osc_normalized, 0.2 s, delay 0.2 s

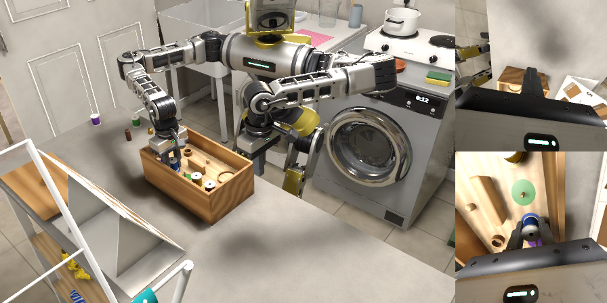R 454 -117 81, 0 0 -100, 98 -21 0, 29. L 473 197 202, 0 0 -100, 98 -20 0, 0. Base. Camera 1171 576 852, -67 -45 -59, -53 85 -5

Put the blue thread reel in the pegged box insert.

[0.000, 0.000, 0.003, 0.000, 0.000, 0.000, 0.58, 0.000, 0.000, 0.000, 0.000, 0.000, 0.000, 1.00, 0.000, 0.000, 0.000]
